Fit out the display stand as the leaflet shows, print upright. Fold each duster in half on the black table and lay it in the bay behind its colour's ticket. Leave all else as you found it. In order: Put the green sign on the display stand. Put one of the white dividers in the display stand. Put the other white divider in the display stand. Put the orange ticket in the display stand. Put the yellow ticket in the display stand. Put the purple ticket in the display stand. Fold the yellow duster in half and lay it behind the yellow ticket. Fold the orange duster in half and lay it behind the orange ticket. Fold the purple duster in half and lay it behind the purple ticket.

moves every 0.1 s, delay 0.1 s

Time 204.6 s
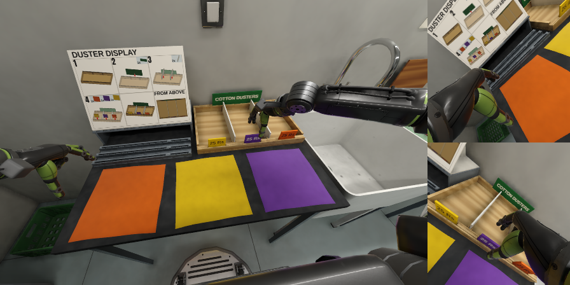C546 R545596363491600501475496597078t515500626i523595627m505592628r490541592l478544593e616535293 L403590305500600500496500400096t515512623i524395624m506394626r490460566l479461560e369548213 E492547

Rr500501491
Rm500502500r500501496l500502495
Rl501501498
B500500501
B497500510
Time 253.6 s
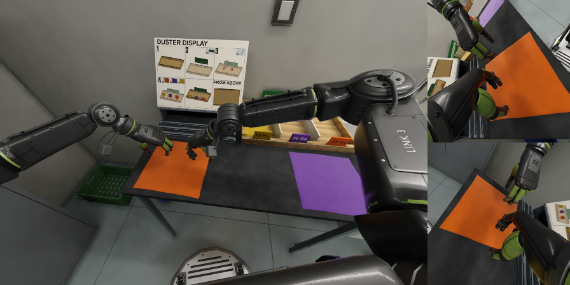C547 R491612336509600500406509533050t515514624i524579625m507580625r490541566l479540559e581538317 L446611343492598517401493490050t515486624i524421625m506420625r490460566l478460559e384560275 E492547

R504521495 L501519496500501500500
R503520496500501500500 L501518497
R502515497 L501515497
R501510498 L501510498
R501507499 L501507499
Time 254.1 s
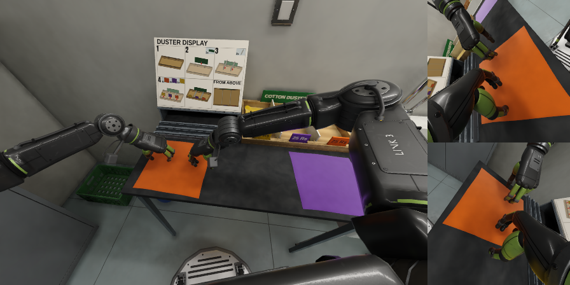C547 R492621334510600500406509534050t515514624i524579625m507580625r490541566l479540559e581543318 L446620342492598517401493491050t515486624i524421625m506420625r490460566l478460559e384563274 E492547

R501507499 L501506499
R501504499 L501503499
hold
hold
hold
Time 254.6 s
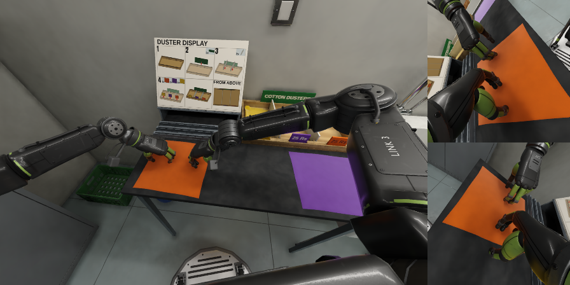C546 R492624335509600501406508534050t515514624i523578625m507580625r490541566l479540559e581545318 L446623343492598518401494491050t515486624i524421625m506420625r490460566l478460559e384564275 E492547

R502501499i500502501 L501501499i500499500
L504501499
L506501498
L508500497i500497501
Ri501502500 L509500497i501495501
L510500497i501494501
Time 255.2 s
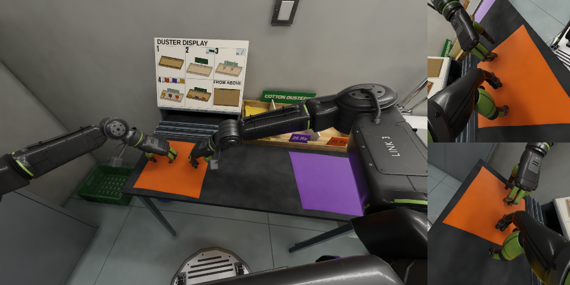C546 R492623335509600500406508534050t515514624i523578625m507580625r490541566l479540559e581545318 L449623342492598518401494491048t515486624i523424625m506420625r490460566l478460559e385564275 E492547

L509500497i501493501
L506500498i501492501
Li501491500
Ri500503500
Li501491500
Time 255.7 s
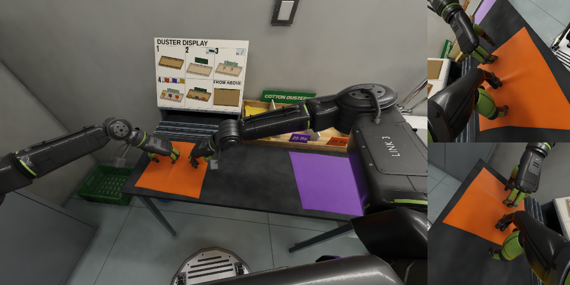C546 R492623335509600500406508534050t515514624i524579625m507580625r490541566l479540559e581545318 L451623342492598518401493491050t515486624i523422625m506420625r490460566l478460559e386564276 E492547

Ri500503501 Li501493500
hold
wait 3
R501494498e498493500 L502493500i501495501
R500486495500500500500e499489499 L503485503
R495484482501500502500i500500499 L505483516501501498500i501500500
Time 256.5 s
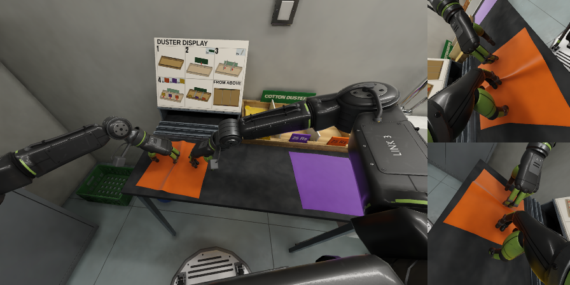C547 R492622334509600500406508534051t515514624i524581626m507580625r490541566l479540559e581544318 L451621342492598517401493491053t515486624i524416626m506420625r490460566l478460559e386564276 E492547

R491487469502500504500i500498499 L507487528501501495500i499505500
R486489462502499505500 L510488536500501493500
R481490462501499504500 L511490537500501492500i499504500e525504524
R471493472500500500500 L514493529501502491500e521506517
R460496484498501495500 L515495518502502490500e516509512
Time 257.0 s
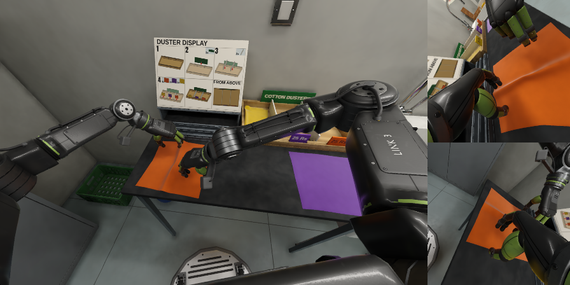C547 R484616318503600503406502534050t515514624i524580625m507580625r490541566l479540559e580543318 L456615358504598518400505493051t515486624i524420626m506420625r490460566l478460559e394565285 E492547

R453498492497500492500 L516498510502502490500e512511507
R452500496497500491500 L516500507501501490500
R462506499498500493500 L513507503501501492500
R474512500499500497500 L511513500501501496500
R487513500e481508499 L507513499
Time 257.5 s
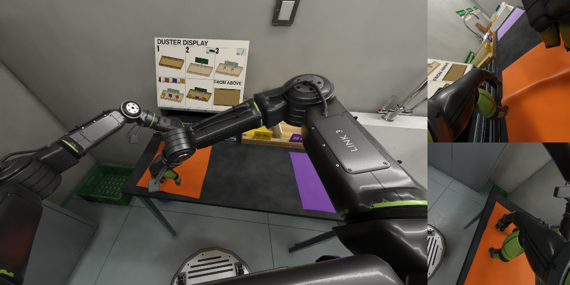C547 R463617315516599498407516534050t515514624i524580625m507580625r490541566l479540559e551542322 L465617363521596519402522496050t515486624i524421626m506420625r490460566l478460559e401570289 E492547

R495512500500500500500 L505511499500500500500
R499509500 L502509499
R501508499 L501508499
R501504499 L500504499
hold
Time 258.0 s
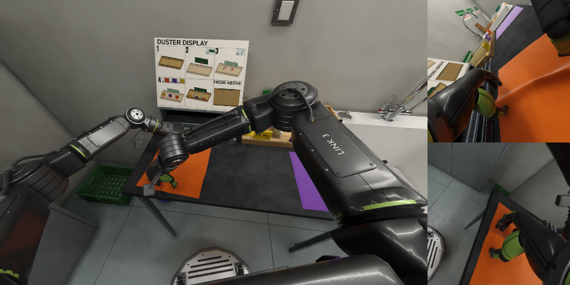C547 R459623315517599498407516534050t515514624i524579625m507580625r490541566l479540559e545545322 L466622364521596520403522496050t515486624i524421626m506420625r490460566l478460559e403574289 E492547

Lt500500501
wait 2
R503502499i501501501 L502502499
R505502499 L504502499
R509502498 L508502498
R514502497 L512502497
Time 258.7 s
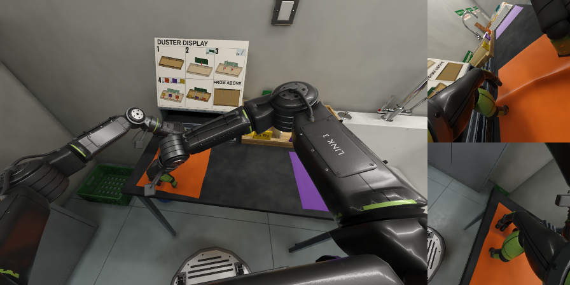C546 R460623316516599498407516534050t515514624i524579625m507580625r490541566l479540559e546546322 L466622364521596520402522496050t515486625i524421626m506420625r490460566l478460559e403574289 E492547

R517502497 L516502496
R519503497i499494500 L519502496t502494500
R519503496i499492500 L518502496t503493500
R517503496i499491499 L516502495e504501502
R512503497i499490499 L510502496t503493500e502500501
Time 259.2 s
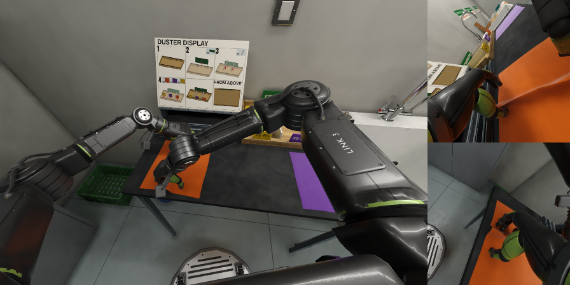C546 R466623315515599498407515534053t515514624i525585626m507580625r490541566l479540559e553545322 L473622363520596520402521496053t513489625i524421626m506420625r490460566l478460559e405574291 E492547

Ri499490499 Lt504493500
Ri499492500
Ri499493500
Lt504495499
hold
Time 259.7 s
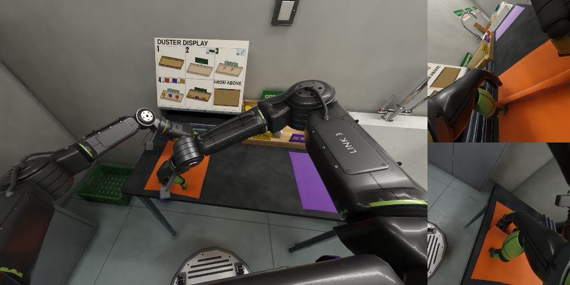C546 R468623314516599498407515534050t515514624i524578625m507580625r490541566l479540559e554545322 L475622362520596520402521496050t514486625i524421626m506420625r490460566l478460559e405574291 E492547

Ri499496500 L503501498
L502500498500500499500
Lt503500500
Ri500497499
Rt500505500i500492499m500496500 Lt501495501i500505500m500505500
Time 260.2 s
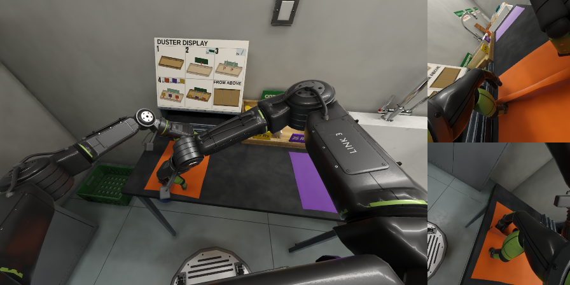C547 R468623314516599498407515533049t515514624i523578625m507580625r490541566l479540559e554545322 L475622362521596520403522497046t516482624i524421626m506420625r490460566l478460559e405574291 E492547

R504500499500501500500i500495500 L501498499500500501500t499496501
R503498499501500501500t500505500m500496500 L501497499499500502500i500506500m500505500
R501498499502500504500t500504500i500496500m500496500 L501497499499499504500t499496500i500507500m500505500
R499500499502500506500t500503500i500495500m500496500 L500499500500498507500t500496500i500506500m500505500
R499501499502500507500t500503500m500496500 L499500500500498508500t500496500i500507500m500505500
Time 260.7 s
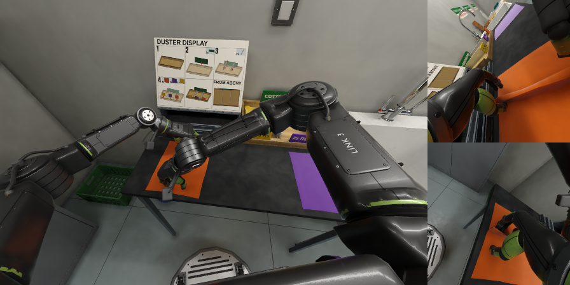C547 R468623314512599500407511534037t515521624i523571625m507574625r490541566l479540559e555546322 L475622362516597519402518495033t515477625i524430626m506428625r490460566l478460559e405573291 E492547

R499500499502499507500t500504500i500496500m500496500 L498500500500499507500t500496500i500507500m500505500
R498501499502499507500i500496500m500496500e507506500 L498500500500499507500t500495500i500507500m500505500
R498501499502500506500t500504500i500496500m500496500 L498500499500499507500t500495500i500507500m500505500
R498500500502500504500t500504500i500496500m500496500 L498500499t500495500i500507500m500505500
R497499500t500504500i500496500m500496500 L498499500t500495500i500507500m500505500
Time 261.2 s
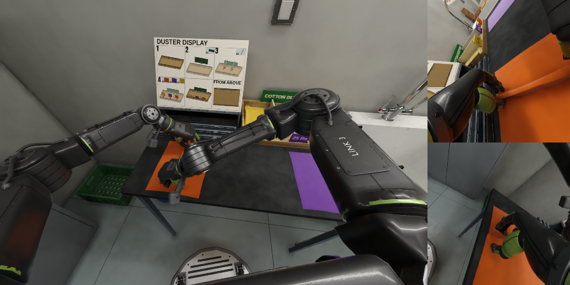C547 R467624314500600503406499534026t515525624i523564625m507568625r490541566l479540559e559550322 L473623362503598519400505493017t515470625i524440626m506436625r490460566l478460559e406568293 E492547

R497499500t500504500i500495500m500496500 L497499500t500495500i500507499m500505500
R497499500t500504500i500495500m500496500 L496499500t500495500i500507499m500505500
R497499500t500505500i500495500m500496500 L496499499t499495500i500506499m500505500
R497499499t500504500i500495500m500496500 L497499499500500501500t499495500i500505499m500505500
Rt500505500i500495500m500496500 Lt500494500i500504499m500505500
